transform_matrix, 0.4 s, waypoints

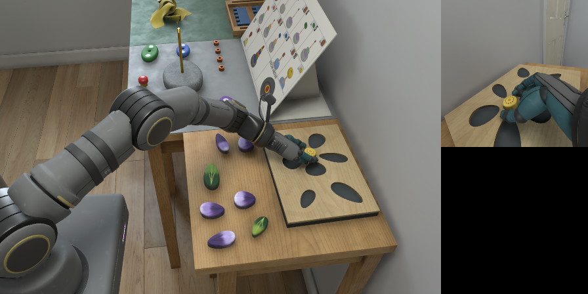R 601 340 33, 75 32 -57, 39 -92 0, 24, tips 13 14 104, 13 65 105, 5 36 60. Base. Camera 355 -326 778, 3 68 -73, 100 -4 0
matrix: 0.526 0.393 0.754 0.601 0.223 -0.920 0.323 0.340 0.821 -0.001 -0.571 0.033; gripper: 0.024; thumb: 0.013 0.014 0.104; index: 0.013 0.065 0.105; middle: 0.005 0.036 0.060
base: 0.000 0.000 0.000

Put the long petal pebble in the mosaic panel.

matrix: 0.528 0.395 0.752 0.562 0.223 -0.919 0.326 0.306 0.819 -0.004 -0.573 0.059; gripper: 0.031; thumb: 0.013 0.009 0.104; index: 0.013 0.069 0.105; middle: 0.005 0.036 0.062
